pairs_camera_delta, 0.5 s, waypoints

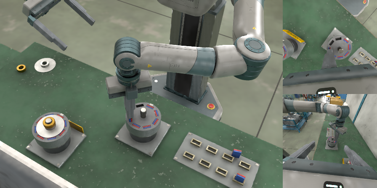R -203 -194 987, 74 66 10, -53 67 -51, 128. L -37 64 1015, 0 66 75, 97 -19 17, 0. Camera 936, 0 -66 -75

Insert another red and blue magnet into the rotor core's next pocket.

R: position x=+0 y=+0 z=+0 rotation rx=-0.1 ry=+0.0 rz=+0.0 | L: position x=+0 y=+15 z=+17 rotation rx=+0.0 ry=-0.1 rz=+0.0
